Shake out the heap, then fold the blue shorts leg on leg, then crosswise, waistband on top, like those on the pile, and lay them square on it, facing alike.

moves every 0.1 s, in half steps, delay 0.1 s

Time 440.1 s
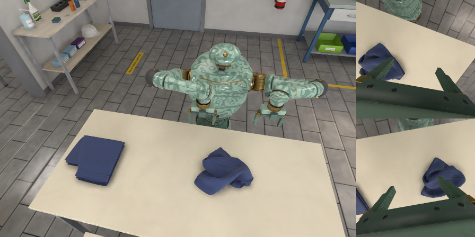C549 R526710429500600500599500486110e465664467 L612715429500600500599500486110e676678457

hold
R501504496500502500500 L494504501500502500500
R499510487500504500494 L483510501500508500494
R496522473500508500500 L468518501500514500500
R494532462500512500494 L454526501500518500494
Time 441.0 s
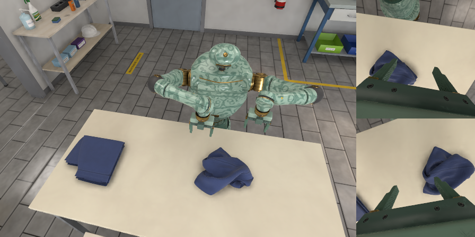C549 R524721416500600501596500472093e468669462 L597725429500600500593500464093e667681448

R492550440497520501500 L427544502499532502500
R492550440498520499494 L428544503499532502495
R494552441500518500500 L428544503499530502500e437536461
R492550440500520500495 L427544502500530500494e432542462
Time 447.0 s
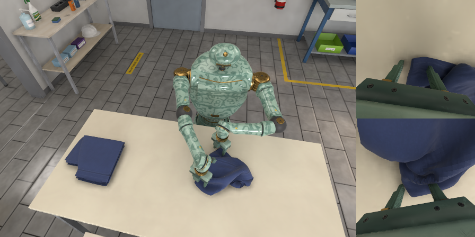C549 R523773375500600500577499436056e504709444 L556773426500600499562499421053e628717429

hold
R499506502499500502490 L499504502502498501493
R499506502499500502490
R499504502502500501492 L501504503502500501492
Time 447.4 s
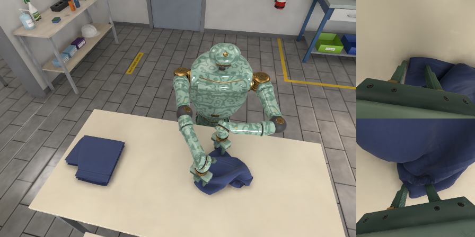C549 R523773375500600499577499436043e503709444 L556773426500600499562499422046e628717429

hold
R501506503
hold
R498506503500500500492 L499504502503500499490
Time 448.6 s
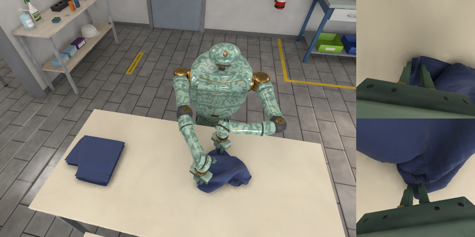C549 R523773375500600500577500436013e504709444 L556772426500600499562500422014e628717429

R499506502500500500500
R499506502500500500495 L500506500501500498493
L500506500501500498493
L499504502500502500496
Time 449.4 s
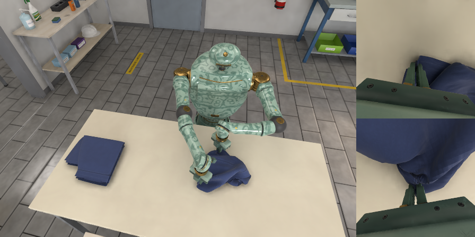C549 R522773375500600500577500436007e504709444 L556772426500600499562500421004e628717429

L501504498
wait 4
L503506499
hold
hold
R501494506500504500500 L504494498501502498500
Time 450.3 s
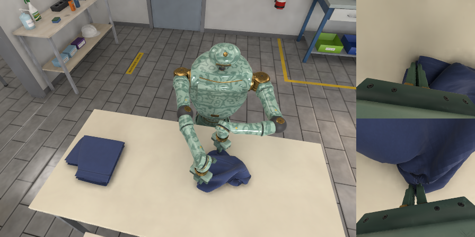C549 R522773375500600500577500436007e505709444 L556772426499600499562500421004e628717429

R501482510500508500500 L508482496501506498500
R498464513500512500500 L512462493503508499500
R498446518501516498500 L516446494502512501500
R497432522501520498500 L521434490500514500500
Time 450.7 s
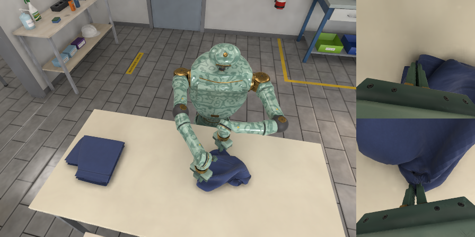C549 R522768377500600500572500431006e499705444 L558767425500600500558500419004e629714429

R498426525500524500500 L522428488501516498500
R498424525500526500500 L525426488501518498500
R497426522498524499500 L527426484498518499500
R498428521494524498500 L528428480494518498500e521462504
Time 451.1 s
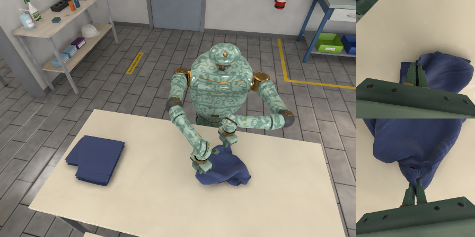C549 R522752381500600499559499419006e490694446 L563752422500600500548500412004e634705429

R497428519488524497500 L530428477489518498500
R497430519486522496500 L531430475485518497500
R497430519485522497500 L533430472484518499500
R498432518485522497500 L534432470485518497500
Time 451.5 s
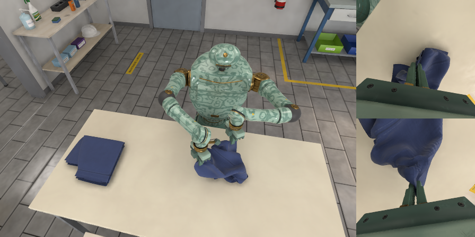C549 R521737385502600490545491411006e481685450 L569737417501600492536492407004e639696430

R498432518485522497500 L535432468485518497500
R495432518486522496500 L535432466485518497500
R495432518485524497500 L535432466484518499500e526482512
R497432515485524497500 L535432466484518499500e519484510
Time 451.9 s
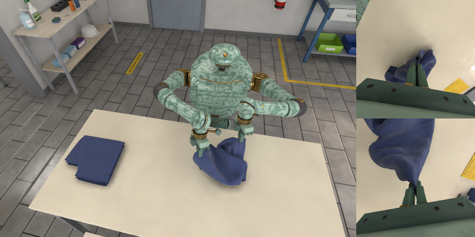C549 R520723389501598479529479407006e474677455 L577723409500598481523481404004e644689433

R497432515485522497500 L533434464483518496500e518488509
R497432512485522497500 L530432465483518496500e515484510
R495432511485522497500 L528430466484518499500
R497430508485522497500 L525430466484518499500
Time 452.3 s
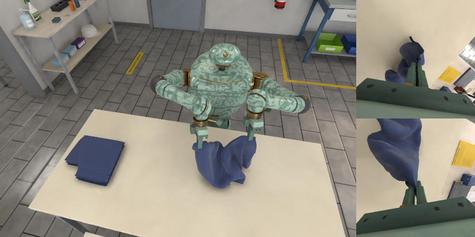C549 R520709391499595468513468406006e472669460 L584709402499595469510470405004e648686435

R498430506485522497500 L519430467484518499500e507472512
R498428503483520496500 L517428468482516498500
R497426501481516497500 L513426470479512498500
R498424496478510500500 L510426471477508499500
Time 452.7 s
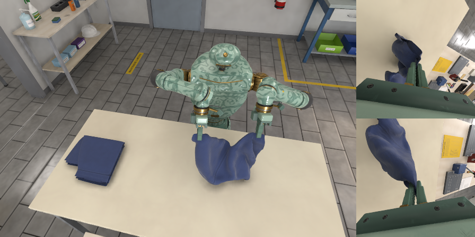C549 R519694392495590458498457410006e472663464 L588694394495591459498459409004e649680438

R502424494476504501500 L508424469476504501500
R502424494474502502500 L508424469474502502500
R500422493473502501500 L508422469473502501500
R499420490473502501500 L510422471473502501500e482496495
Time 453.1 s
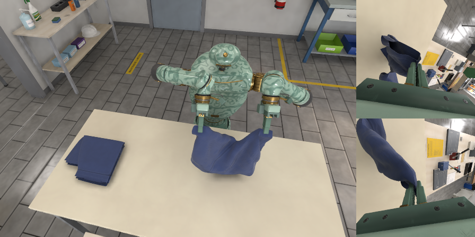C549 R519680391493583445495444417006e473657469 L589680388493584446495445416004e647676438

R499420490473502501500 L507422471473502501500
R502420489474504502500 L505424470473502501500
R502418489474502502500 L505420470473504501500
R503418488473502501500 L506420473473502501500
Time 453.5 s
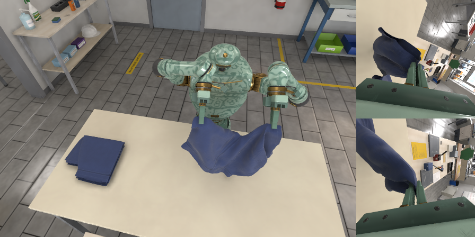C549 R519661388491570429495428431006e475652472 L591661381492570429494429430004e643675438

R500418486474502500500 L503420473473502501500
R501418484474502500500 L500418471473502501500
R502418482473502501500 L502418472474502502500
R503424485474502502500 L500424478476502501500
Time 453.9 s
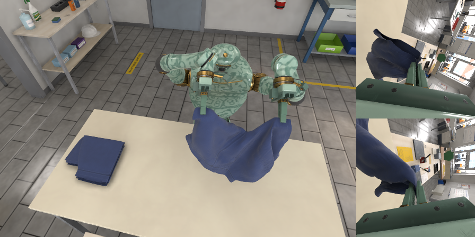C549 R519646385490557419494418443006e479649474 L592647375490558419494419442003e637672437

R502434487480502501500 L498434482478502500500
R502448489484502502500 L497450486483502501500
R501462491487502501500 L499462490487502501500
R502480497 L501480496492500502500
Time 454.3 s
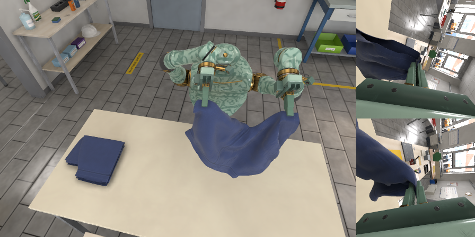C549 R520632381488544411494410456006e485647475 L592632370488545412493411455003e632668438

R502492501
L499498502
hold
hold
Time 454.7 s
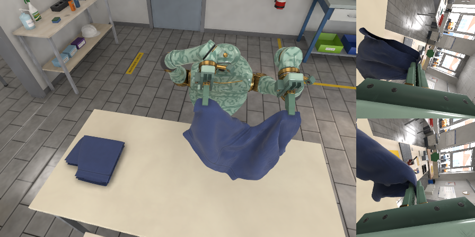C549 R520630381488542410494409458006e486646475 L592631369488543411494410457003e631668439

hold
hold
hold
hold
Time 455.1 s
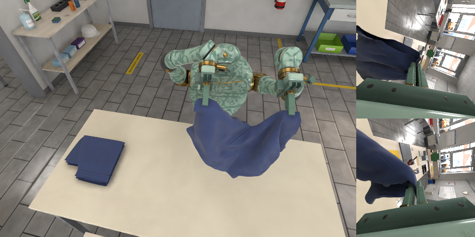C549 R520630381488542410494409458006e486646475 L592631369488543411494410457003e631668439

hold
hold
hold
hold
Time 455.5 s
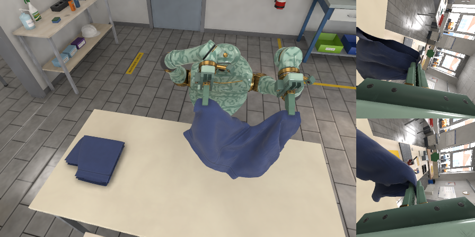C549 R520630381488542410494409458006e486646475 L592631369488543411494410457003e631668439

hold
hold
hold
hold
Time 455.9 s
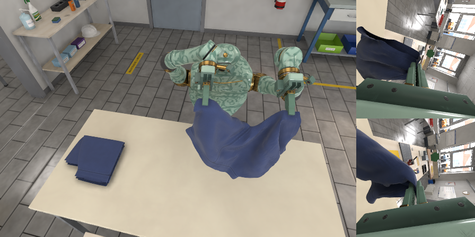C549 R520630381488542410494409458006e486646475 L592631369488543411494410457003e631668439

hold
hold
hold
hold
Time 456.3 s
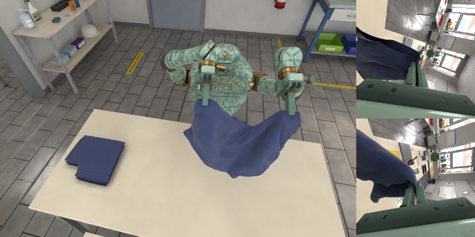C549 R520630381488542410494409458006e486646475 L592631369488543411494410457003e631668439

hold
hold
hold
hold
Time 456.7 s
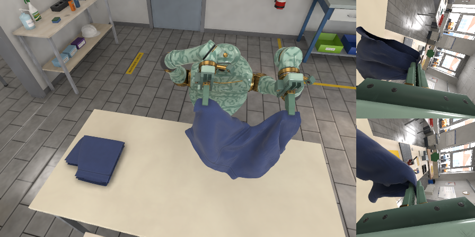C549 R520630381488542410494409458006e486646475 L592631369488543411494410457003e631668439

hold
hold
hold
hold
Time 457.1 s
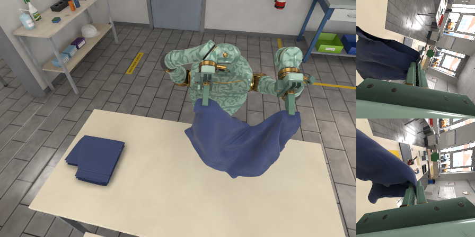C549 R520630381488542410494409458006e486646475 L592631369488543411494410457003e631668439

hold
hold
hold
hold
